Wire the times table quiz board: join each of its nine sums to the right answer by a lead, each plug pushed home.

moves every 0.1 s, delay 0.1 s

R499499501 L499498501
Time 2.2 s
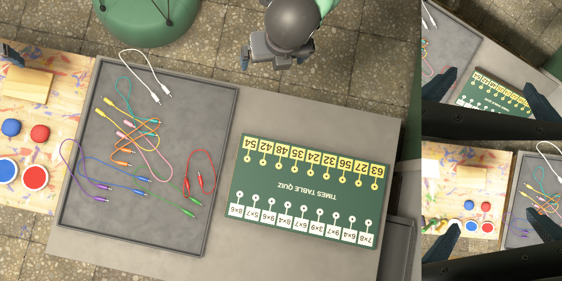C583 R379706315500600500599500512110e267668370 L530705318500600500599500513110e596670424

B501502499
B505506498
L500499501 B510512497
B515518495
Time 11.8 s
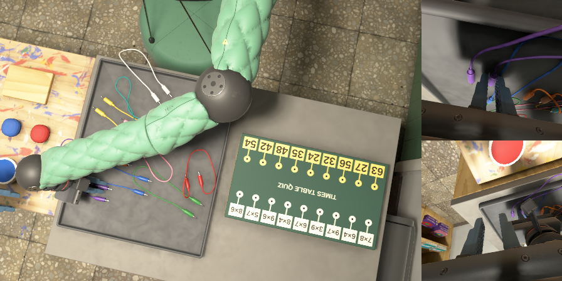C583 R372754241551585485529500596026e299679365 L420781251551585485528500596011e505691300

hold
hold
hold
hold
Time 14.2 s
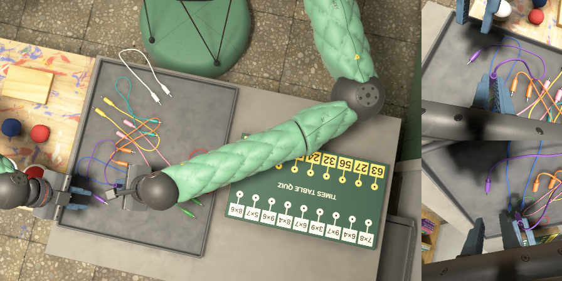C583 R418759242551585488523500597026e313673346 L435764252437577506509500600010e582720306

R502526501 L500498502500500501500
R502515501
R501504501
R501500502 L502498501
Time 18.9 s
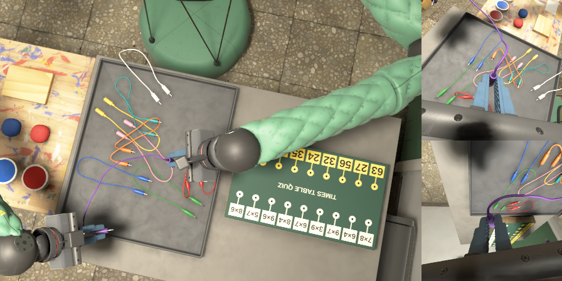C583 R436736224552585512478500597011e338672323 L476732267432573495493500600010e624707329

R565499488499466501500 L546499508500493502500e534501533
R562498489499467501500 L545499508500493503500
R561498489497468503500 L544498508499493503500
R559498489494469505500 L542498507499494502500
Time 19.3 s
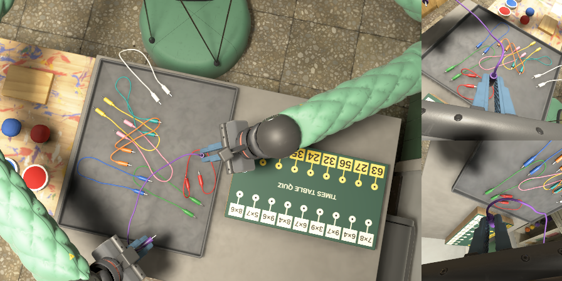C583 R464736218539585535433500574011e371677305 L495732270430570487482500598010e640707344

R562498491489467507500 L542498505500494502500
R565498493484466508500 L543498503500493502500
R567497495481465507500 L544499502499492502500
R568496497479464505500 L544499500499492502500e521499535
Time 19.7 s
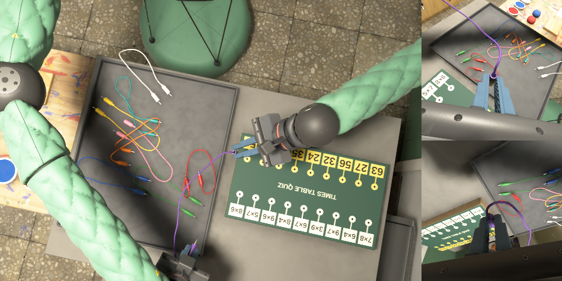C583 R490736214514592536407500536011e407676298 L514732272429568480473500596010e651708360

R568495500477465502500 L543498497499493502500e518498532
R568496503477465499500e551500504 L543498494499493502500e514498531
R569497505478464496500 L543498492499492502500
R569496507479464494500 L542498490499492502500
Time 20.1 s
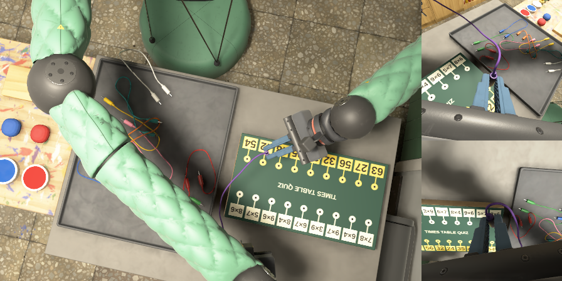C583 R520735214499599510401500485011e430671299 L533732271429565471463500593010e660706376

R570496509479464491500 L543499489499492502500
R569496511480465488500 L543499490499493502500
R569496512483464485500 L543498489498492502500
R568496512485464483500 L541498489498492502500
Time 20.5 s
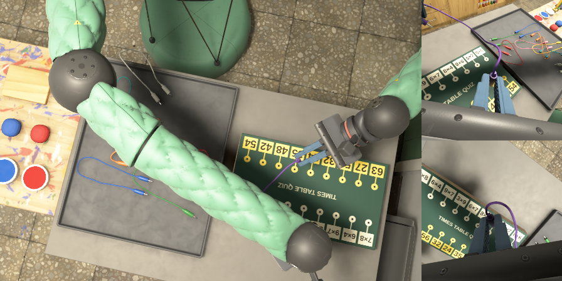C583 R549734218511598485422500438011e438670301 L551732267431562463453500588010e665705388

R568497512487464481500 L543498488498492502500
R567497512489466480500 L543499489499493502500
R565499511491473479500 L541500490499493502500
R565501510492480478500 L542502489498492502500
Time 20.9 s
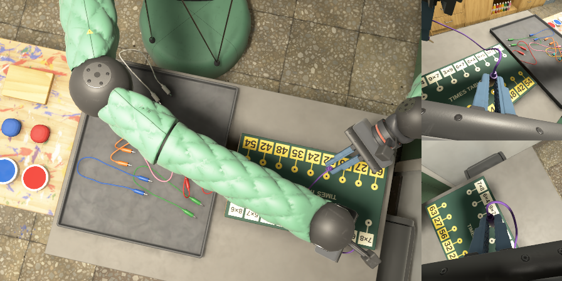C583 R577733223543588482462500408011e445681300 L569732262434559454444500583010e668704397

R558511509493489478500 L538512490498492502500
R547524508494496478500 L531525493498492502500e502501508
R529537505495499479500 L519538495498493502500
R513547503496500481500 L509547498498494501500
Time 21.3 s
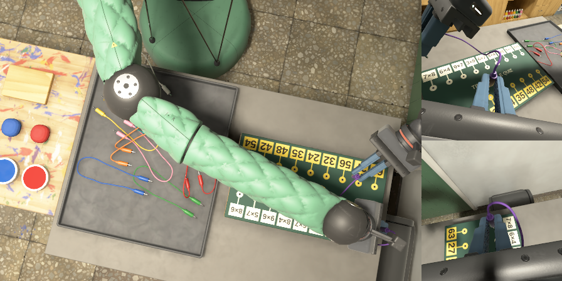C583 R602739227570570486481500402011e455699302 L586738258437556446435500576010e669703404

R502549500497501486500 L502550500499495501500
R498545500498501491500 L500545501
R498531501 L500532501
R497517502 L500518502500499500500
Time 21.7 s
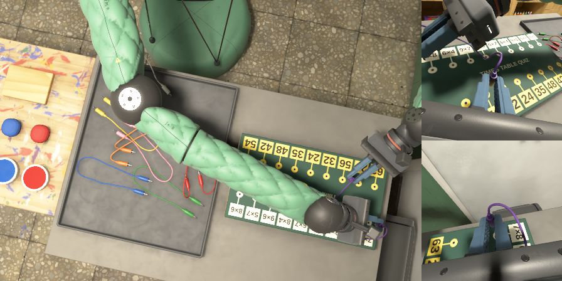C583 R606759227582554484481500402011e452720303 L588758257440554441430500571010e669706405

R498504502 L499505502
hold
L498498500
hold
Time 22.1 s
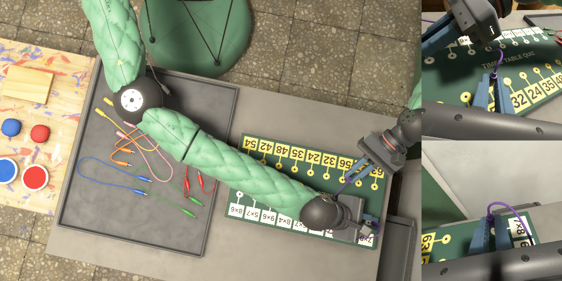C583 R606764228583554484481500402011e452724304 L589763257440554440429500571010e669707405

hold
hold
hold
L496497502
hold
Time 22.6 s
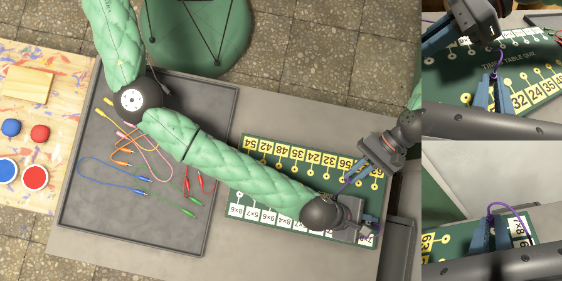C583 R606764228583554484481500402011e452724304 L589763257440554440429500571010e669708405

hold
hold
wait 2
R498497502 L499499501
R497497502 L499501501
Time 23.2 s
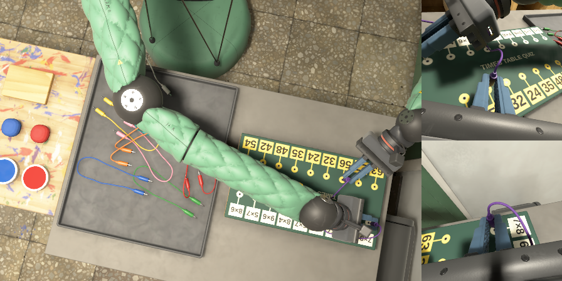C583 R606764228583554484481500402011e452724304 L588763257440554440429500571010e669708404

R497498501 L500503501
R498499501 L500503501
R498501502 L499503501
R498502502 L498503501
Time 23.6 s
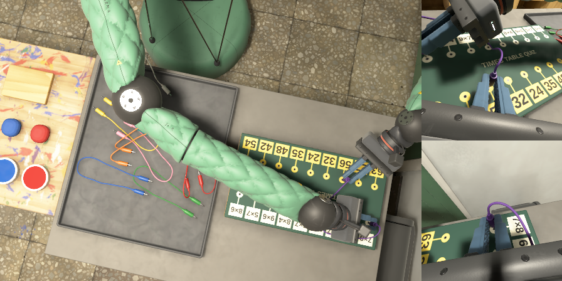C583 R605765228583554484481500402011e452724304 L588765257440554440429500571010e669708404

R498503502 L499503501
R499503502 L499504501
R499504501500500501500 L499504501
R499505501 L499506501500500499500
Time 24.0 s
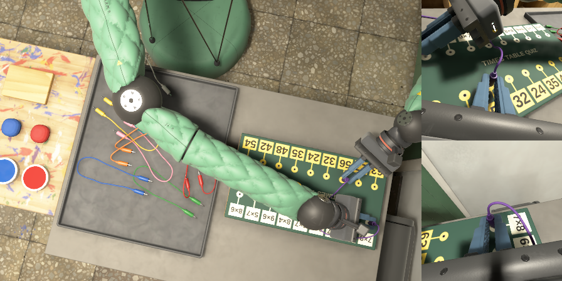C583 R605767228583553483481500402011e452726304 L588767257440553440429500571010e669709404

R499506501 L499507501
R498506501 L499506501
R498507501 L499507501
R499508501 L499509500
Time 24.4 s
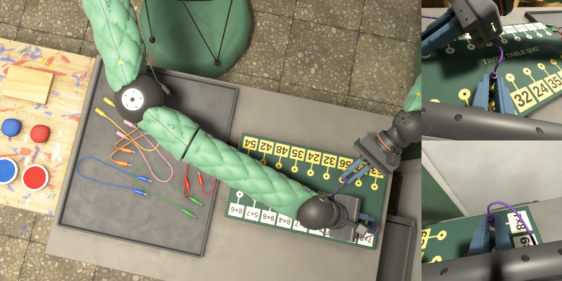C583 R605768228583553483481499402011e452727305 L588768257440553440429501571010e669709404

R499509501 L499510500
R499507501501500501500 L499507501
hold
hold
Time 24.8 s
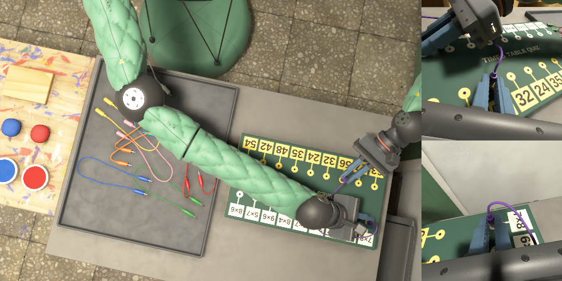C583 R605769228583553483481500402011e453728305 L588769257440552439429501571010e669710403

R499503501500500501500 L499504500501500499500
R499500501500500500500 L499500500
R499499501 L499499500500500499500
R499499501500500500515 L499498500500500499516
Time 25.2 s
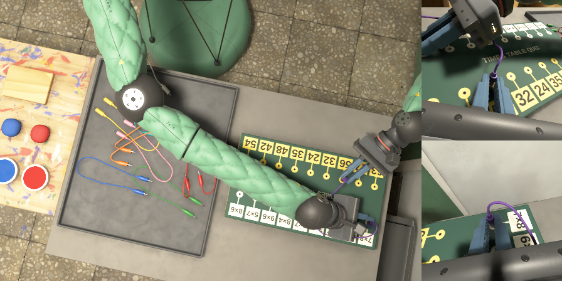C583 R605769228584552484481500402011e453729305 L588769257440552440429500571011e669710404

R499498501
hold
hold
R498496503 L499496502499500500500
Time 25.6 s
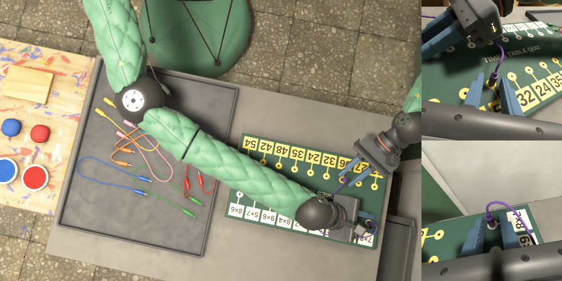C583 R605770227584552484481500402026e452729305 L588770257440553440429501571027e669710404

R495494503 L501494505
R491492504 L503492507500500500500
R483487505 L509488512
R476481506 L515482516
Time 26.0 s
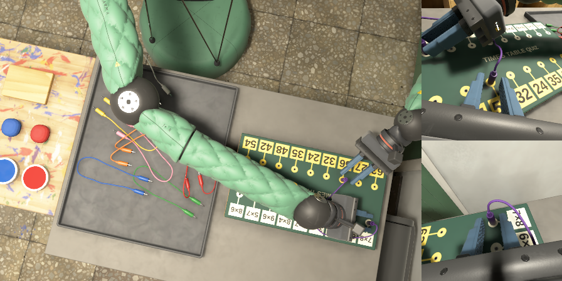C583 R603768228584552484481500402026e450728304 L590768258440552440429501571026e669709405

R476473505 L516474517
R482466505 L510466513
R490456503500500500500e497476495 L505456507
R492446501501502501500e498465495 L502448503501501500500
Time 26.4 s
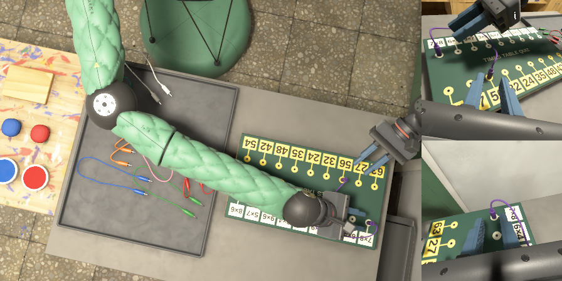C583 R595757230584552483480500402026e438721300 L595757264440552439429501571026e671704414

R485442499501508504500e495451493 L499444501503503498500
R472449497502514507500e486439494 L497449501505505495500
R459461494503519509500 L496461500506507492500e497502479
R449477492505523510500 L497477500507508491500e496502474
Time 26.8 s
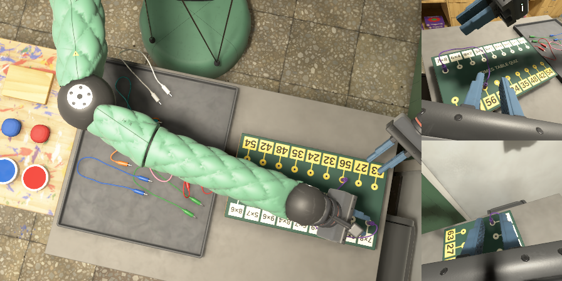C583 R587736228577558473467500406026e430699297 L596736264440558445433500574026e671700415

R443489490507526511500 L495488500508509490500
R437496489508529512500 L491495501509510489500
R432499488510531512500 L479499503509510487500
R430500488511532511500 L463499506508510487500
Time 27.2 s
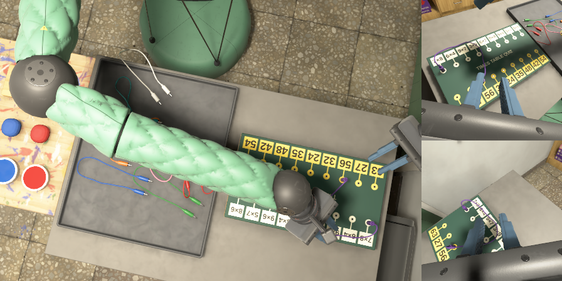C583 R563732223552572454434500425026e420672298 L593732264443572461443500582026e670701406

R429501488513531509500 L448499509507510486500
R428500489514532508500e493488503 L439499511507511486500
R428500489515532507500e493492502 L435499512507511486500e480503442
R431500490515531505500e493498501 L435500512507510486500e475500441
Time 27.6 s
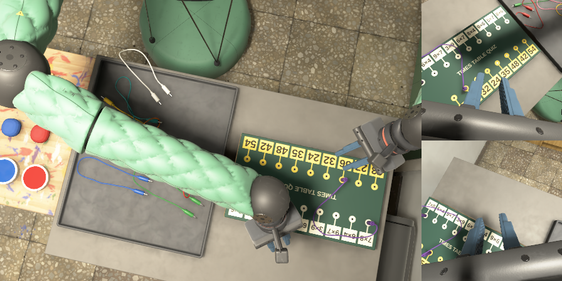C583 R534732217521585451408501461026e411661301 L571732267454586477457501590026e665703388

R430501491516531503500e489503500 L435499512506511486500
R429501495516531502500 L434500512505511485500
R430501498516531500500 L435499509504510485500
R431501500516531498500 L433500506504510485500
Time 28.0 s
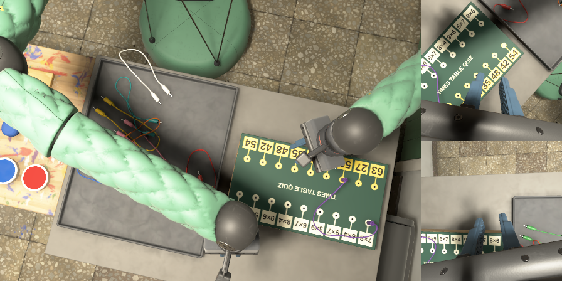C583 R505733213499594466400501505026e403658302 L545733271470595490471500596026e654702364

R430502502516531496500 L432499503503511486500e447493433
R430502505516531495500 L431500500503511485500
R432502509514530493500e464513504 L433499497502510485500
R432500511513531492500 L430499494501511485500
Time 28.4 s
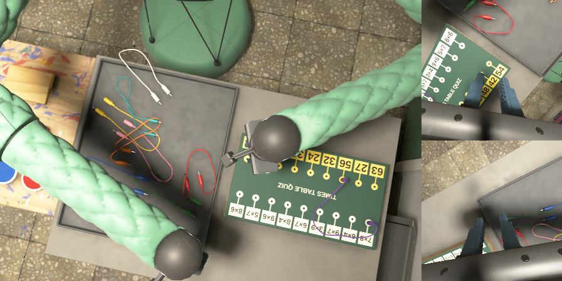C583 R476734214495599490412501548026e388660304 L517733271491600498486500599026e634698337

R434500513512531490500 L432500491501511485500
R433501513511531489500 L430501488500511485500
R434501513509530488500 L430500486499510485500
R434500514508531487500e444518524 L429500485499510485500
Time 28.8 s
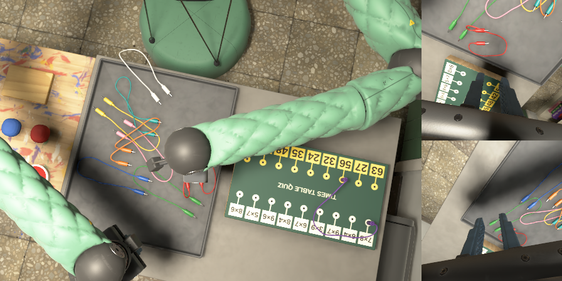C583 R449735218509600505442501582026e365663310 L488734266512599500501500600026e603692314

R435500514507530486500e445518528 L431503486498510485500e410470471
R438500514505529486500 L435507487498510486500e410452481
R442503514503529486500 L444516489497511486500e412452489
R446508513501530485500 L455531491496511486500e417463495
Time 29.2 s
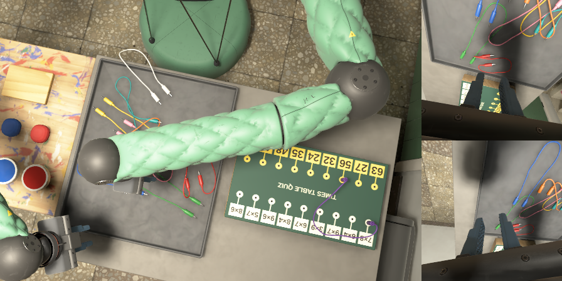C583 R421735223531595505483501598026e338668324 L459737259533594496516499599026e567679301

R459519511500529486500 L472544493496510487500e433484498
R476532507499527487500 L489551496496508490500e453506497
R491541504499521490500 L500552499497506493500
R499542503499514494500 L503547500498504496500
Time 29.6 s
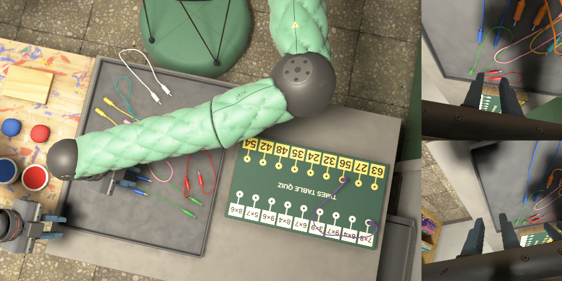C583 R406746226548587489523500597026e318677340 L449756257549586486528500596026e540668299

R502532502499507497500 L501533500
R501518502 L500517501
R500508502 L500506502
R500501502499500500500
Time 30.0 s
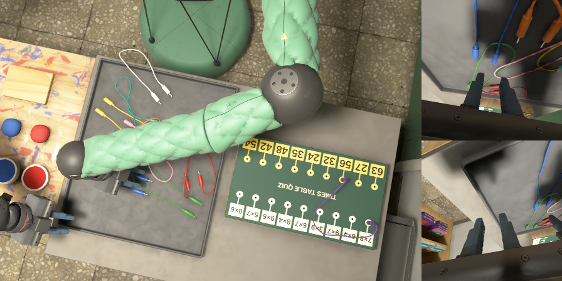C583 R405758227550585483532499595026e314684343 L448769257551585484531500595026e535676298

hold
hold
hold
hold
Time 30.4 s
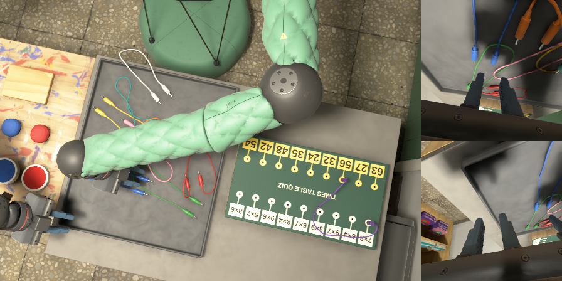C583 R405759227551585483532500595026e314684343 L448769257550585483531500595026e535676298

R501498501 L501499501
R502498501 L503499501
hold
hold
hold
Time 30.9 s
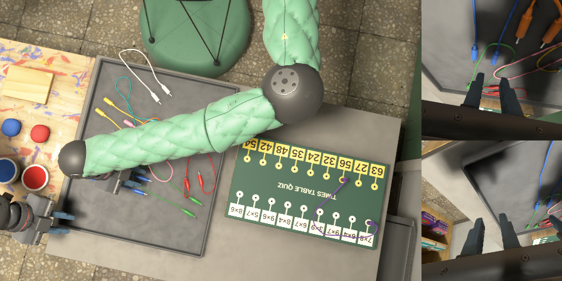C583 R406759227551585483532500595026e314684343 L449769257550585484531500595026e536676298

R501498501 L502501501
L502504500
L502512500
L501519501
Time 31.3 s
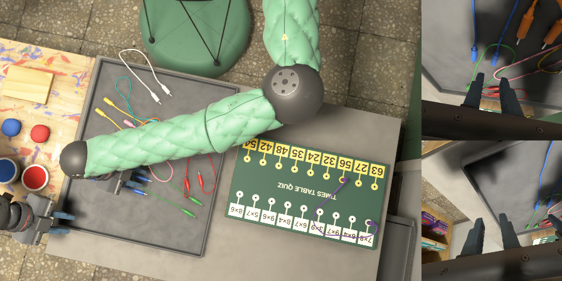C583 R406759227551585483532500595026e314684343 L449771257550585484531500595026e536677298

L501523502
L501522501
L501515501
L501507501
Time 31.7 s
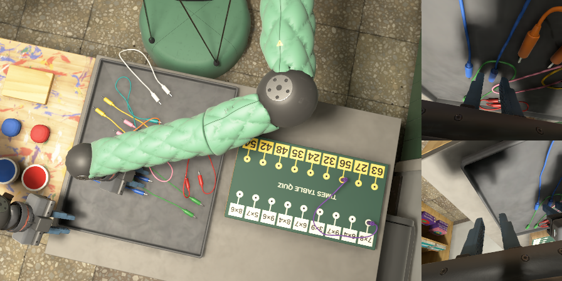C583 R406759227551585483532500595026e314684343 L450780257551585484531500595026e535682297

L501502501
hold
hold
L501501501500500500474
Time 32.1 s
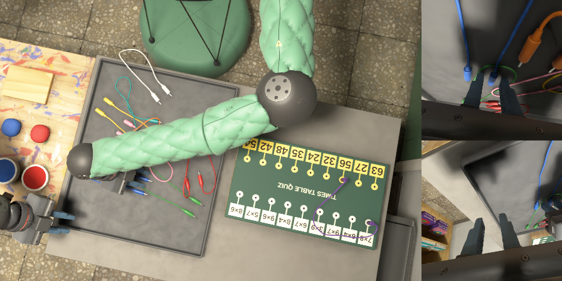C583 R406759227551585483532500595026e314684343 L450781257550585483531501595026e534683297

hold
hold
hold
hold
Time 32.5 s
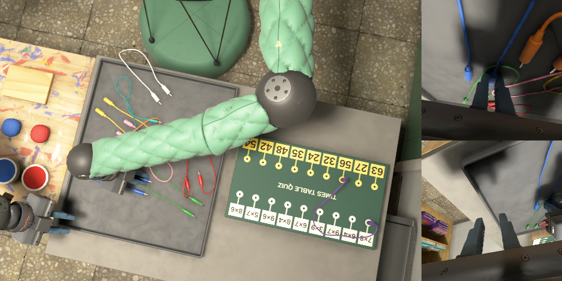C583 R406759227551585483532500595026e314684343 L449781256551585483531501595011e534683297

hold
hold
hold
L501496502
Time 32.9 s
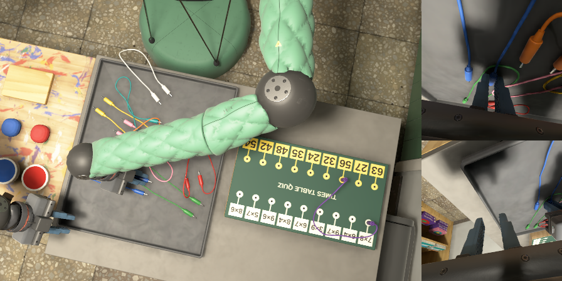C583 R406759227551585483532500595026e314684343 L449781256551585483531501595011e534683297

L501489501
L502477501501500500500
L502467501501499501500
L503467501502495506500
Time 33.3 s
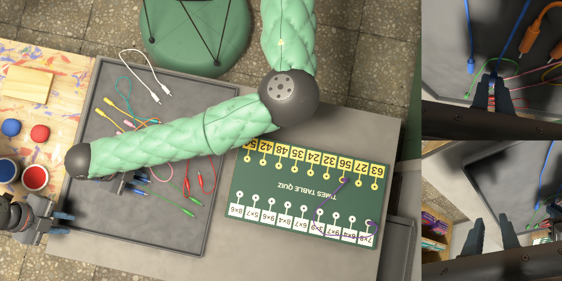C583 R406759226551585483532500595026e314684343 L450775256550585484531500595011e535681297

R502497502 L505476500503491512500
R506498503 L507487500504486518500
R511499506 L509493499504483523500
R524499512 L510497499503481526500
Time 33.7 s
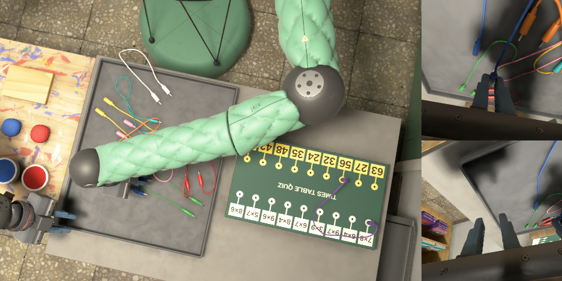C583 R407759227551585483532500595026e314684343 L451767256535594494516501599011e546679298

R537498519 L511496500502480528500e556526506
R549497525 L511496501500480528500
R554497528e516491484 L511495501497480528500
R555498529 L511497501495480528500
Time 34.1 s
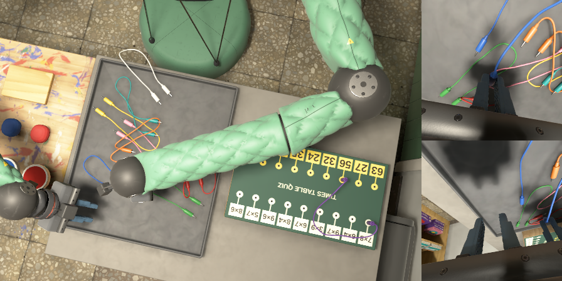C583 R423759235550585483532500595026e316682341 L456766256497600499487501599011e571687301

R552499527 L511497501493481527500
R544503523 L511498501491480527500
R533506517 L511498501490480526500
R519515511 L510499501490483523500
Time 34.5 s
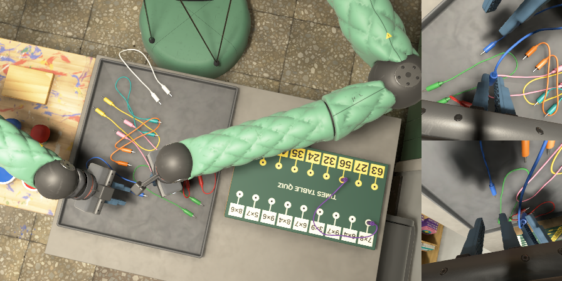C583 R443760246550585482532500595026e322677336 L460765256462591482459501591011e595697309

R508522506 L508498502490486518500
R502521502 L505499502493490512500
R500513501 L503498502496495506500
hold
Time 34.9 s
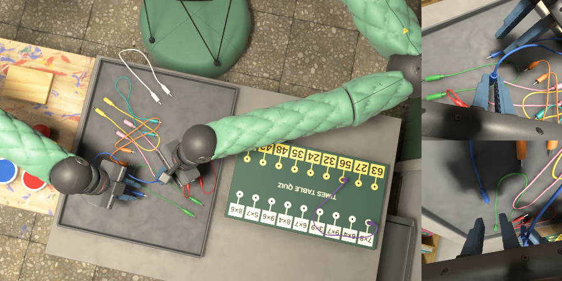C583 R446768248550585483532500595026e325679333 L463765256448578464443500582011e609707318

R500500501 L501499502499500501500
L500499502
hold
hold
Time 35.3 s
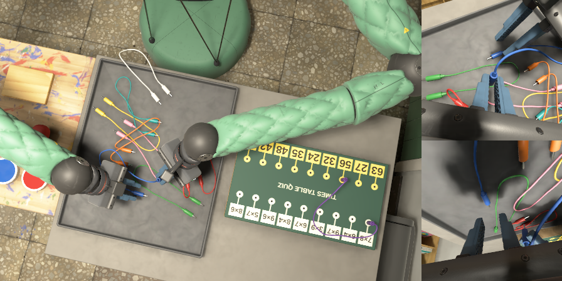C583 R446769248551585483532500595026e325680332 L463765256447576463443500582011e610708319

hold
hold
R500498501 L500499501
hold
hold
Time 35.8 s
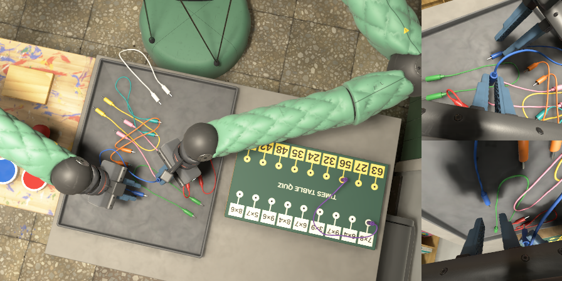C583 R446769248551585483532500595026e325680332 L463765256447577463443500582011e610708319

hold
hold
R501501499500497501500
R501504498500495501500
